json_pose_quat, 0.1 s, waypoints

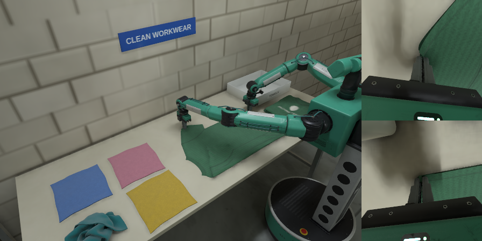R 612 60 15, -1 1 -100, -100 -1 1, 4. L 754 565 14, 0 0 -100, -100 0 0, 2. Base. Camera -368 1295 1025, 69 -43 -58, -56 -83 -5
{"right": {"position": [0.612, 0.060, 0.015], "rotation": [0.003, -0.710, 0.704, 0.007], "gripper": 0.004}, "left": {"position": [0.754, 0.565, 0.014], "rotation": [0.003, 0.709, -0.706, 0.000], "gripper": 0.002}, "base": [0.000, 0.000, 0.000]}

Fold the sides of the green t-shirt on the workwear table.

{"right": {"position": [0.606, 0.060, 0.022], "rotation": [0.010, -0.710, 0.704, 0.003]}, "left": {"position": [0.730, 0.565, 0.039], "rotation": [0.004, 0.708, -0.707, -0.003], "gripper": 0.003}}
